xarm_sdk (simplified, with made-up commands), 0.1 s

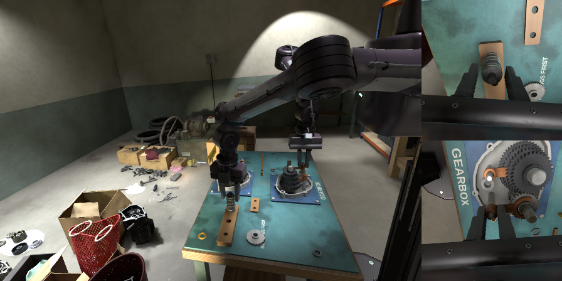R 311 -17 96, 0 0 -100, 100 5 0, 16. L 568 193 76, 0 0 -100, -98 17 0, 39. Base. Camera 439 776 508, 27 -90 -35, -96 -25 -10
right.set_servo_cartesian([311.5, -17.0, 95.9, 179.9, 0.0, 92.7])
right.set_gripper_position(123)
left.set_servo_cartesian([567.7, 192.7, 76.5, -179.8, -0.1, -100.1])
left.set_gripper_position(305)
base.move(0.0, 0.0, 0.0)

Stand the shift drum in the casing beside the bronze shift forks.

right.set_servo_cartesian([311.6, -17.0, 95.5, 179.9, 0.0, 92.7])
right.set_gripper_position(239)
left.set_servo_cartesian([567.9, 192.3, 76.4, -179.9, -0.1, -100.1])
left.set_gripper_position(142)
base.move(-0.1, -0.1, 0.0)
